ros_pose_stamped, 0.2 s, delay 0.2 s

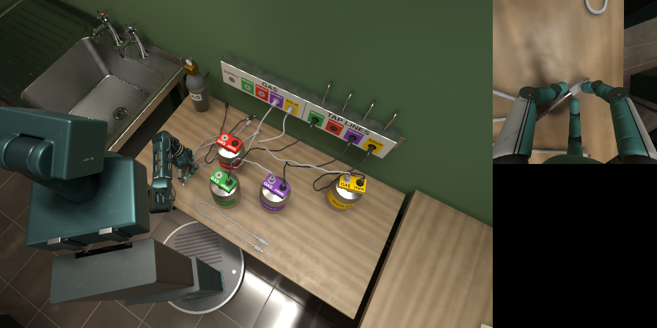R 340 -66 28, -38 14 -91, -12 97 20, 26, tips 0 -21 152, 19 11 153, -18 10 153. Base. Camera -214 -284 1293, 40 -6 -91, -19 -98 -2
pose: {position: {x: 0.3404, y: -0.0662, z: 0.0277}, orientation: {x: 0.077, y: -0.975, z: -0.089, w: 0.188}}
gripper: {position: 0.0258}
thumb: {thumb_x: 0.0000, thumb_y: -0.0214, thumb_z: 0.1523}
index: {index_x: 0.0185, index_y: 0.0107, index_z: 0.1526}
middle: {middle_x: -0.0181, middle_y: 0.0104, middle_z: 0.1528}
base: {forward: 0.0000, left: 0.0000, turn_left: 0.000}

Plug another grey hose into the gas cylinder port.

pose: {position: {x: 0.3359, y: -0.0646, z: 0.0147}, orientation: {x: 0.077, y: -0.975, z: -0.088, w: 0.188}}
gripper: {position: 0.0261}
thumb: {thumb_x: 0.0000, thumb_y: -0.0215, thumb_z: 0.1523}
index: {index_x: 0.0188, index_y: 0.0110, index_z: 0.1527}
middle: {middle_x: -0.0185, middle_y: 0.0102, middle_z: 0.1529}
base: {forward: 0.0001, left: 0.0000, turn_left: 0.000}
